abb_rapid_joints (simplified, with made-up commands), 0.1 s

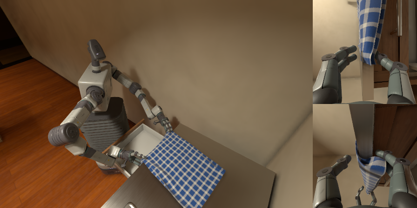R joints 43 105 -103 116 -64 -82 -19, 398 -606 897, 89 -44 9, 8 -4 -100, 57, tips 0 -42 146, 12 32 147, -12 32 147. L joints 62 -13 -84 58 15 1 35, 590 -404 905, 30 -95 -11, -3 11 -99, 37, tips 0 27 145, 12 -27 146, -12 -27 146. Torso joints 202. Camera 480 -1094 1747, 3 77 -63, 99 -8 -6
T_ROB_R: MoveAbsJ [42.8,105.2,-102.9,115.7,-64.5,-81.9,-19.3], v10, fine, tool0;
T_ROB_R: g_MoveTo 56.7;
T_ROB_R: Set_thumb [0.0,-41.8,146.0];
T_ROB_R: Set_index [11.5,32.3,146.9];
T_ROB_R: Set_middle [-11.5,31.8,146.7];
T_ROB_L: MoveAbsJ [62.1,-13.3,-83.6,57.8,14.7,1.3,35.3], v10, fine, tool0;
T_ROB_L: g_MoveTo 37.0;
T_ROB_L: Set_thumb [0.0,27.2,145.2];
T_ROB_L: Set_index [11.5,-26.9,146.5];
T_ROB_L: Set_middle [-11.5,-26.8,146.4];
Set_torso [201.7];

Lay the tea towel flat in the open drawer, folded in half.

T_ROB_R: MoveAbsJ [42.3,105.3,-103.5,116.5,-65.1,-83.0,-19.5], v60, fine, tool0;
T_ROB_R: g_MoveTo 47.3;
T_ROB_R: Set_thumb [0.0,-35.5,146.0];
T_ROB_R: Set_index [11.5,29.3,146.9];
T_ROB_R: Set_middle [-11.5,30.2,146.7];
T_ROB_L: MoveAbsJ [61.7,-12.4,-83.3,59.6,14.3,0.6,35.3], v80, fine, tool0;
T_ROB_L: g_MoveTo 30.8;
T_ROB_L: Set_thumb [0.0,24.4,144.7];
T_ROB_L: Set_index [11.5,-24.1,146.0];
T_ROB_L: Set_middle [-11.5,-24.0,146.0];
